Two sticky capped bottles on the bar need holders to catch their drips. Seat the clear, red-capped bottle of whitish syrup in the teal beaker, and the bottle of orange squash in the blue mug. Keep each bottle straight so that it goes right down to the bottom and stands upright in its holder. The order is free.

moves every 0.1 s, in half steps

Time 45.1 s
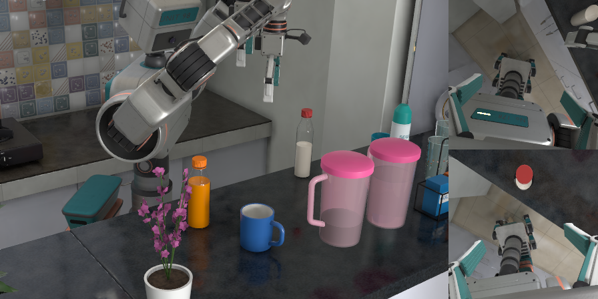C523 R539640683500600500482500402144e486605625 L520627724500600500483500402144e516592803

R500500500500500500460
R504504496499498490460
R511510487497494476460
R516516478494490462460
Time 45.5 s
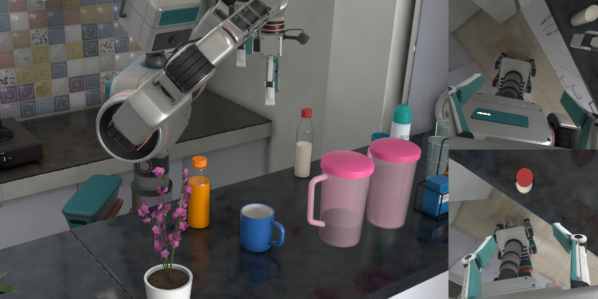C523 R540641682507600499484500401104e485606624 L520627724500600500483500402144e516592803

R519520474493488455481
R519520474494488450500
R519520476496488450500
R519520476496488450500
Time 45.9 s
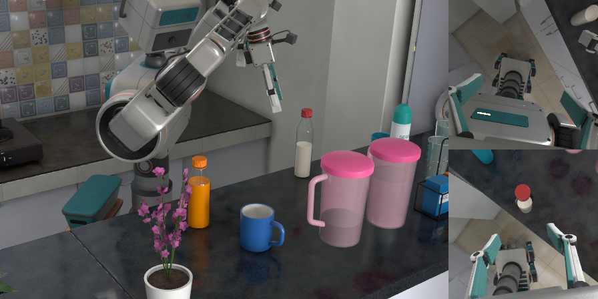C523 R543644678534594497491500400092e480612614 L520627724500600500483500402144e516592803

R519518474496488450500
R519518474498486450500
R519518476498486450500
R516516480499490460500
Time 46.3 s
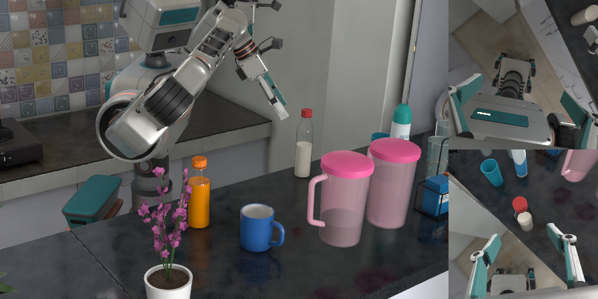C523 R546647674558581499498500400092e473621604 L520627724500600500483500402144e516592803

hold
hold
R502500500500498496500
hold
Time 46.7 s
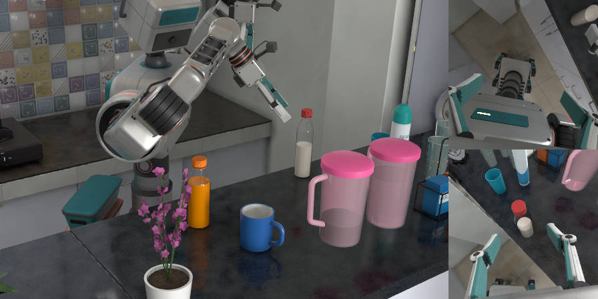C523 R547648673564577500500500400092e471625601 L520627724500600500483500402144e516592803

hold
R502504500
R516520500
R534540500
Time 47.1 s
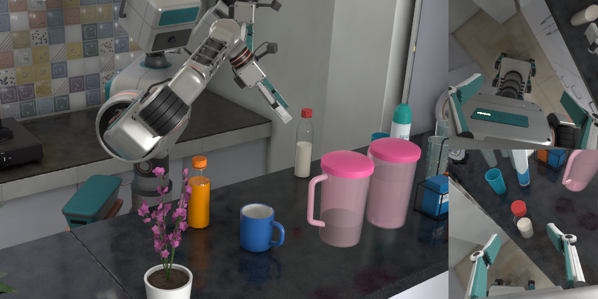C523 R548649673564576500500500400092e471625600 L520627724500600500483500402144e516592803

R554562500
R566576498
R568582500
R564578501
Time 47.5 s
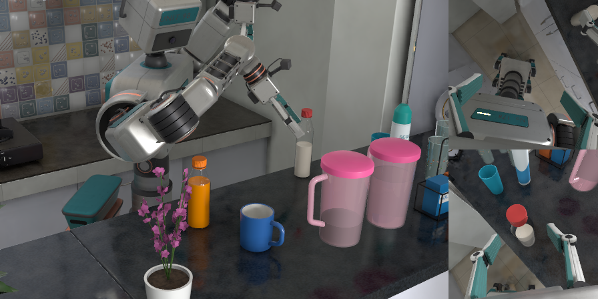C523 R558661673564577500500500400092e476630600 L520627724500600500483500402144e516592803

R554566500
R540550499
R526532499
R512516501
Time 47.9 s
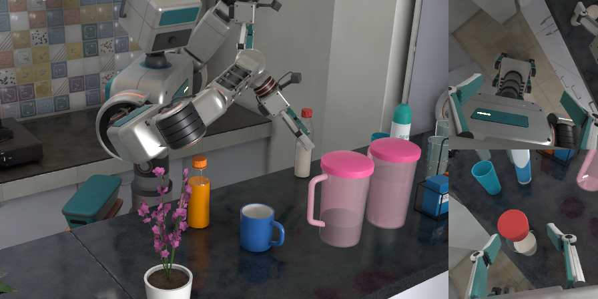C523 R564669673564577500500500400092e481634601 L520627724500600500483500402144e516592803

hold
R500502500500500500460
R500500500500500500460
R500500500500500500460
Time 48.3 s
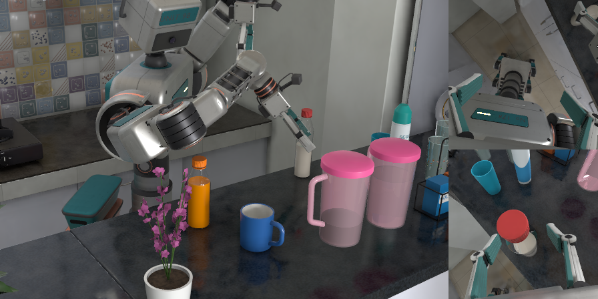C523 R565669673564577500500500400085e481634601 L520627724500600500483500402144e516592803

hold
R500500500500500500467
hold
hold
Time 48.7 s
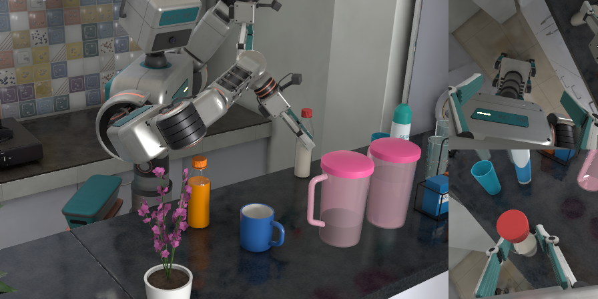C523 R565669673564577500500500400047e481634601 L520627724500600500483500402144e516592803

hold
hold
hold
R500500500500500500494
hold
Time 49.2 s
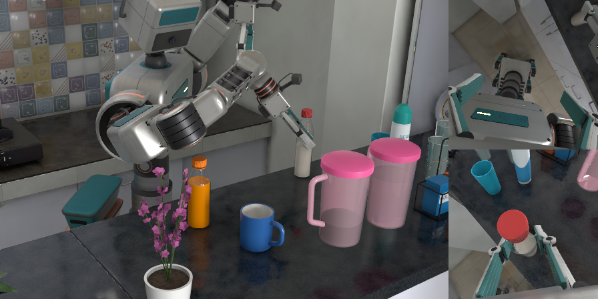C523 R565669673564577500500500400045e481634601 L520627724500600500483500402144e516592803

hold
R500476500
R500450500
R500424500
R498416500
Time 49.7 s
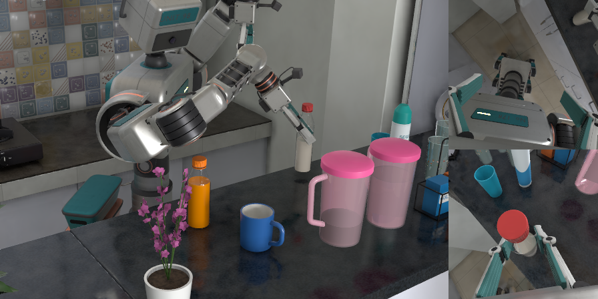C523 R565663672564577500500500400045e481632602 L520627724500600500483500402144e516592803

R498436500
R500462500
hold
hold
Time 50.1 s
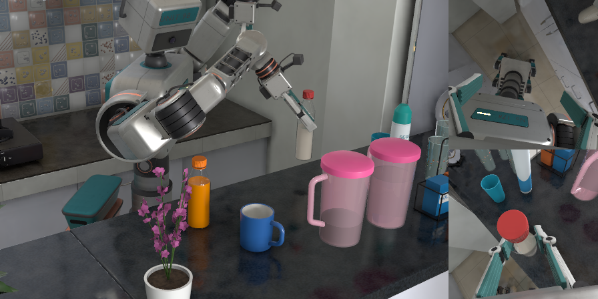C523 R565656673564577500500500400045e480628603 L520627724500600500483500402144e516592803

hold
hold
R521482508500504500500
R544466517500508500500
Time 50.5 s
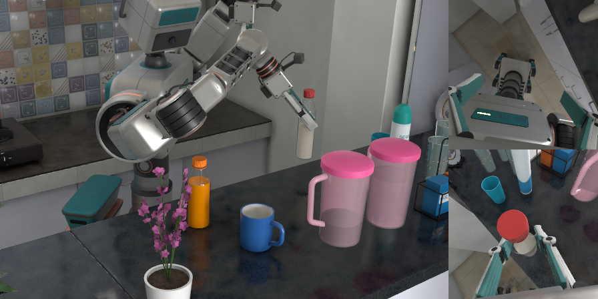C523 R566654673564577499499500400045e481628604 L520627724500600500483500402144e516592803

R574450528500514500500
R595446537500516500500
R610448542500520498500
R618454545500520498500
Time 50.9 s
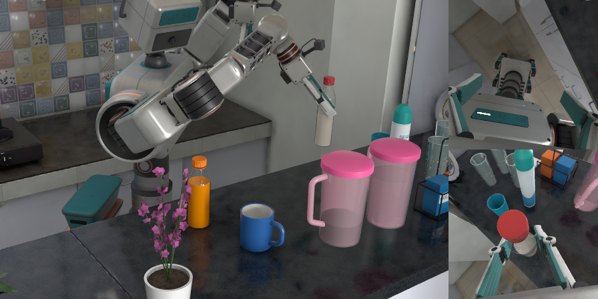C523 R581646678563577494490500401045e491620615 L520627724500600500483500402144e516592803

R624464546500520498500
R626472548500520498500
R628480548500520498500
R628486548500520496500
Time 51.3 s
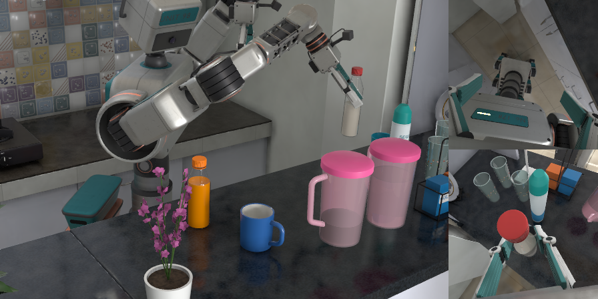C523 R601642686561578487479500402045e503615634 L520627724500600500483500402144e516592803

R628492546500520496500
R622498546500520496500
R609502540500516498500
R589502534500514496500
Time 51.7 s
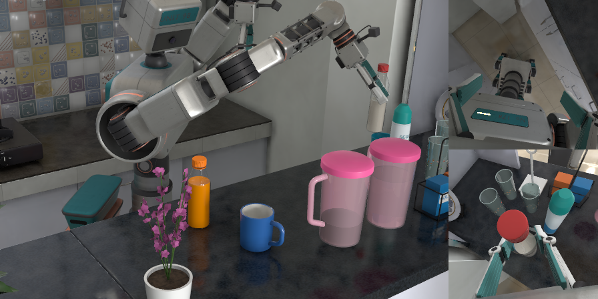C523 R620641693560578480469500405045e514617657 L521627724500600500483500402144e516592803

R557504522
R529502511
hold
R504500500500500500500
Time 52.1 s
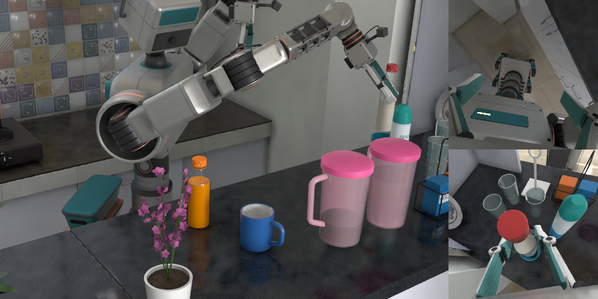C523 R626642695561577478466500406045e518619668 L520627724500600500483500402144e516592803

hold
hold
hold
R498516500
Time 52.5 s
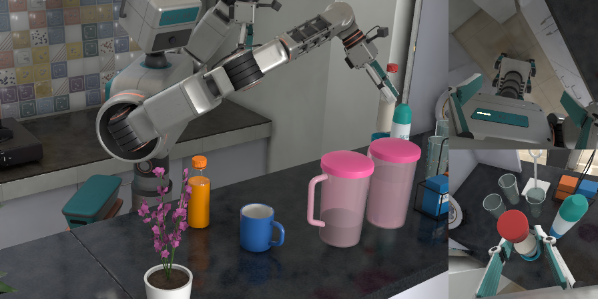C523 R626642695560577478466500406045e518619668 L520627724500600500483500402144e516592803

R498536500
R498562500e510526461
R498578498e513534454
R498588498
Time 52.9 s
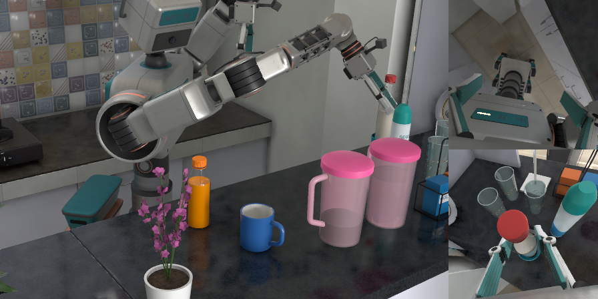C523 R626652695560577478466500406045e519622663 L520627724500600500483500402144e516592803

R498590500
R498584500
R498572500
R500556500
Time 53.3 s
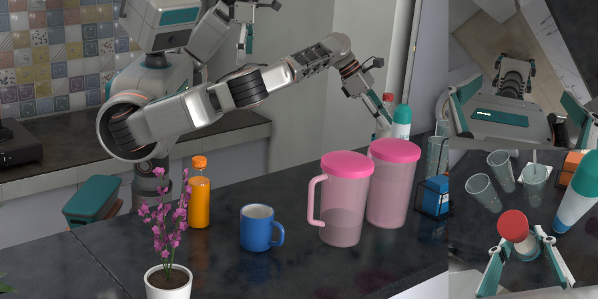C523 R625665695560577478466500406045e521628657 L520627724500600500483500402144e516592803

R500540500
hold
R500510500
hold
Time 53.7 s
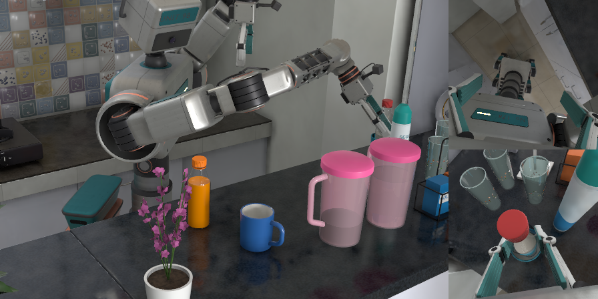C523 R625668695560577478466500406045e521630656 L520627724500600500483500402144e516592803

hold
R500504500500500500533
hold
hold
hold
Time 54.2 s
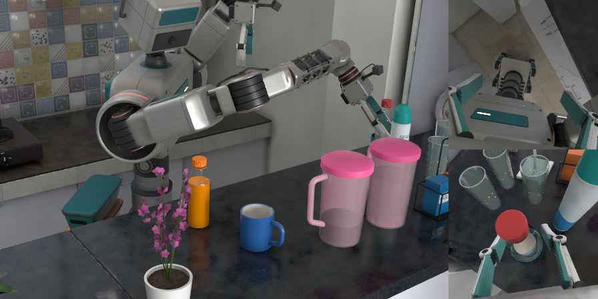C523 R625669695560577478466500406078e522631656 L520627724500600500483500402144e516592803

hold
hold
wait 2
R477480507504502502522
R451460512508506503500
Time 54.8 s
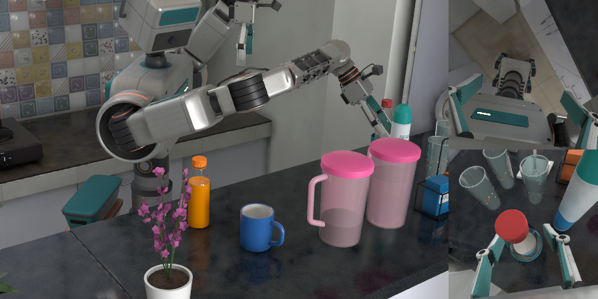C523 R625669695560577479466501406078e521630656 L520627724500600500483500402144e516592803

R419442513519514504500
R399438512527522505500
R390442503533530504500e459462442
R390448493534536502500e459470438
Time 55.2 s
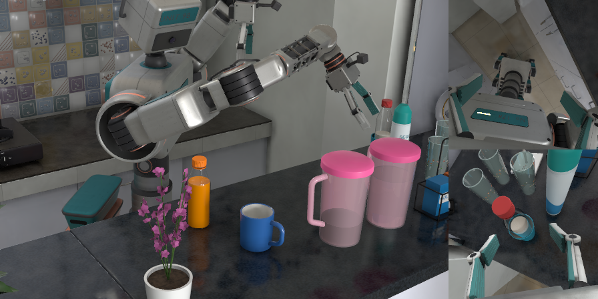C523 R611659697557580482457511411100e516623649 L520627724500600500483500402144e516592803

R393454482534538502500
R397456476534540500500
R398460468532540498500
R399460461532542496500
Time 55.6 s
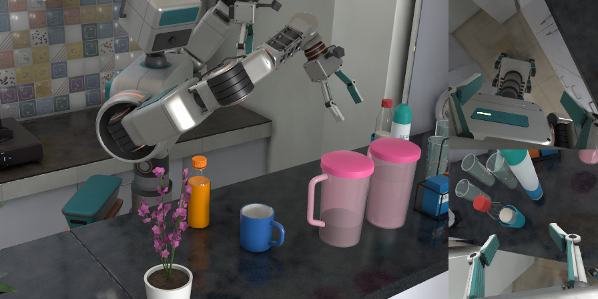C523 R594652694555583486439528425100e509619638 L520627724500600500483500402144e516592803

R402462453530542497500
R403462449530542497500
R405462443532542496500
R406462438532542494500
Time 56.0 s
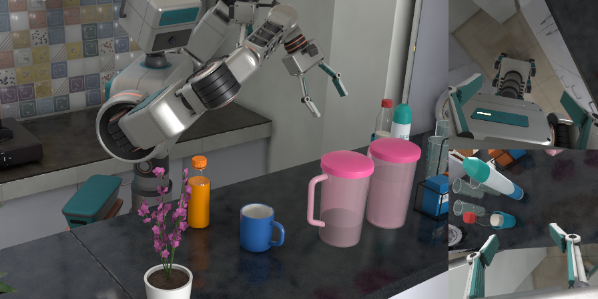C523 R579645686554583488426541446100e499617627 L520627724500600500483500402144e516592803

R408462432534540494500e437512423
R407464428534538494500
R411466426538536494500
R413468426537532492500
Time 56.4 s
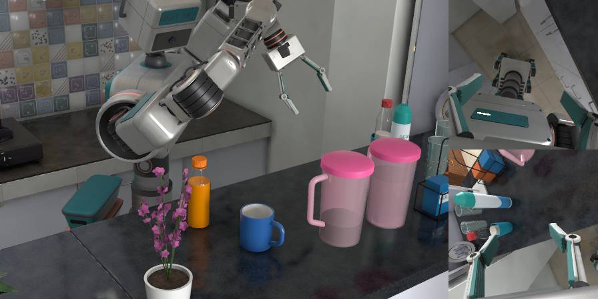C523 R564639675556583492419552472100e489620614 L520627724500600500483500402144e516592803

R417472425539530491500
R419474427541528491500
R423478428543526489500
R427482430545522489500
